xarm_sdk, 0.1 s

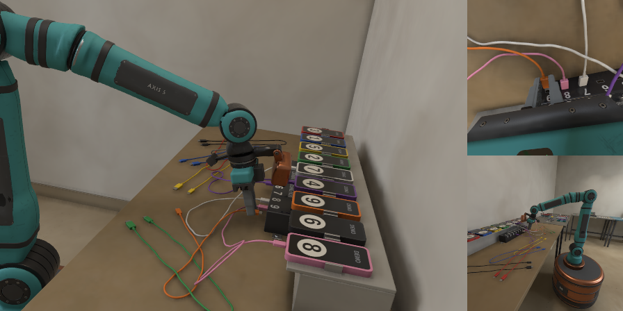R 628 11 43, 26 -7 -96, 25 97 0, 15. Camera 494 -807 513, 8 92 -37, 99 -5 10
arm.set_servo_cartesian([627.7, 10.6, 43.0, -180.0, 15.8, 165.6])
arm.set_gripper_position(115)

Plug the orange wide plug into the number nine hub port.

arm.set_servo_cartesian([628.7, 9.9, 39.8, -180.1, 15.8, 165.5])
arm.set_gripper_position(2)
